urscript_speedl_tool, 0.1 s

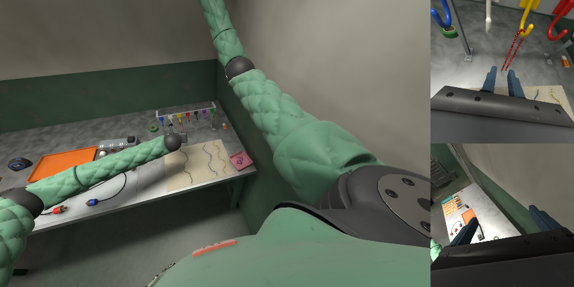R -267 15 935, -85 50 17, 20 0 98, 110. L -211 614 607, -6 59 80, 100 0 8, 24. Camera 721, 0 75 66, 100 0 0

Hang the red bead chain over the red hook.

speedl(in_tool([0.000, 0.000, 0.000, 0.00, 0.00, 0.00]), a=5) # right
rq_move(0) # right
speedl(in_tool([0.000, 0.000, 0.068, 0.00, 0.00, 0.00]), a=5) # left
rq_move(198) # left
